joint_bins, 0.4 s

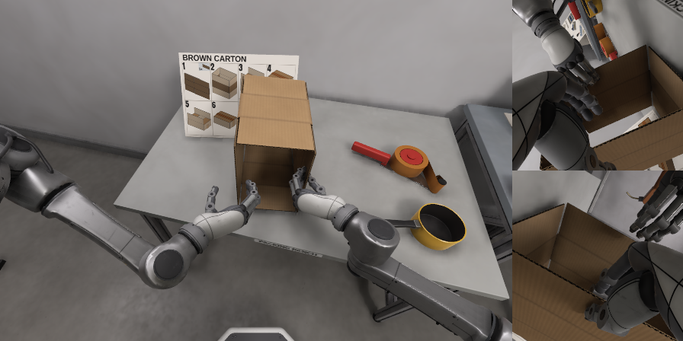R joints 2 43 -46 117 -47 -15 -6, 532 -131 942, 98 1 -17, -1 100 0, 0, tips 17 41 134, 25 55 135, 9 55 135, -11 54 132. L joints 63 45 -124 126 -55 -77 41, 474 59 960, 98 1 -22, -1 100 -2, 67, tips 12 -10 134, 25 -93 135, 7 -93 135, -11 -93 131. Torso joints 793. Base. Head 0 52. Camera 129 -1 1484, 62 0 -79, 0 -100 0

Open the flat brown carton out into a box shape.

128 128 128 128 128 128 128 0 128 128 128 128 128 128 128 129 129 128 128 128 136 125 134 102 133 145 143 131 129 123 128 128 133 128 128 133 128 128 134 128 127 128 128 128 128 128
